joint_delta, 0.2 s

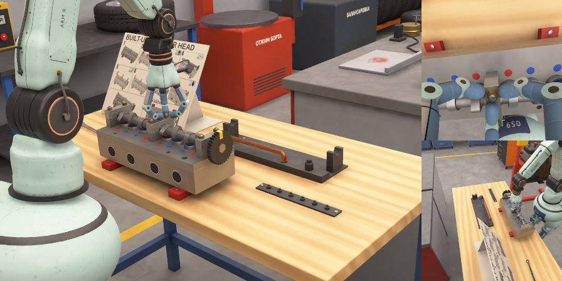R joints 5 4 126 1 40 134, 344 -28 149, 1 0 -100, -76 -65 0, 22, tips 0 -19 132, 16 10 133, -16 10 132. Torso joints 244. Base. Camera -793 -885 655, 78 50 -38, 51 -86 -6

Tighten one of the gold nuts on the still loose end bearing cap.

R502484495500521499501t500500500i500500500m500500500 B500500500
